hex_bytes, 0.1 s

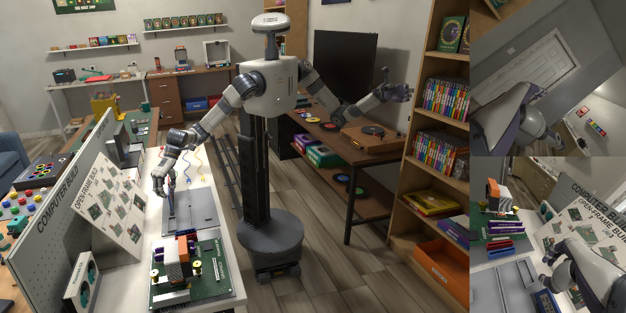R -311 608 978, 4 98 -18, -61 -12 -78, 24, tips 15 28 124, 23 66 125, 6 67 125, -10 40 66, -21 39 59. L 586 308 1145, -73 -17 -66, -68 19 71, 96, tips 15 12 123, 21 -106 124, 4 -106 125, -13 -107 122, -28 -104 102. Base. Camera 740, -3 43 90, 100 8 0

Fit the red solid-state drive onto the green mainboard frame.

71A7757A97C980D93FBFF800800800800800800800800800800800800800800800800800800800800800000800800800800800800800800800800800800800800800800800800
